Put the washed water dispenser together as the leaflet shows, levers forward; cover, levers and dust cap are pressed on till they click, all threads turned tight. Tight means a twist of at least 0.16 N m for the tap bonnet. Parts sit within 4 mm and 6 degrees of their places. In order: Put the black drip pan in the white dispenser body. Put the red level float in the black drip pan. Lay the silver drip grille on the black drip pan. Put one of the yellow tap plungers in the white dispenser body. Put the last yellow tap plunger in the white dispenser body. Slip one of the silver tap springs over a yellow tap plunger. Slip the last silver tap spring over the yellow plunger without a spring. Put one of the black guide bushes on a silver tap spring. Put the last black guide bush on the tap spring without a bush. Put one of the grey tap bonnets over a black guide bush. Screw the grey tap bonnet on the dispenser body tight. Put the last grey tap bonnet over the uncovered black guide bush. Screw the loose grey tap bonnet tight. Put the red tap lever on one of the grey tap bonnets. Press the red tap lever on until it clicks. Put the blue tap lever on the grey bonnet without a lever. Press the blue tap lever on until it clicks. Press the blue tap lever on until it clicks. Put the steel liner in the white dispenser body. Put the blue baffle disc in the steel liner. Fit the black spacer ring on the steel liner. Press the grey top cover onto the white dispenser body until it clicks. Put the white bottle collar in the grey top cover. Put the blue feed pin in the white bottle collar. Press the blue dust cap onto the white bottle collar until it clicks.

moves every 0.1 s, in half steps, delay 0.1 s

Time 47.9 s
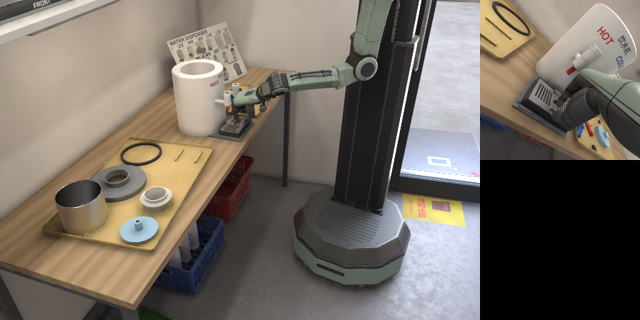C533 R495707639490596527411479541007t519538648i521574650m508554579r487550571e613651639

Rm500497506r500499506
Rt500501500i500501500m500498505r500500504
Rt500501500m500499504
Rm500501502r500500501
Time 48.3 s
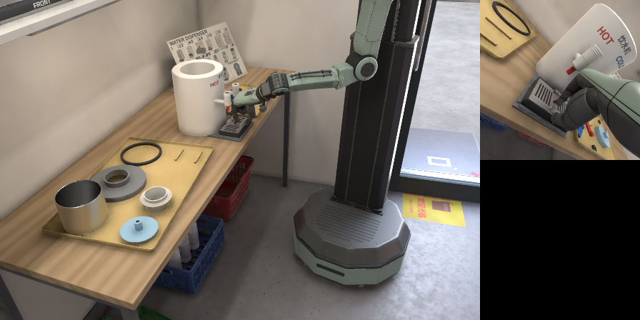C533 R495707639490596527411479541008t519536648i521576650m508551587r487548578e613651639

R506494498m500501502r500500501
R512482496
R522470495500498498500m499501501
R532462495
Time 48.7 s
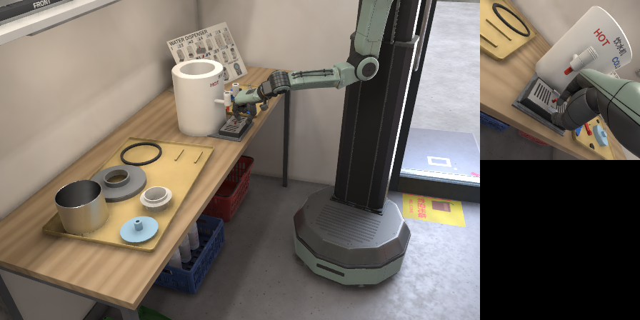C533 R497704639490596527411479541008t519536648i521576650m508552589r487548580e614651640

R544458509498494496500m500501501
R555452533498490494500
R550454557496488494500
R530462575496486494500
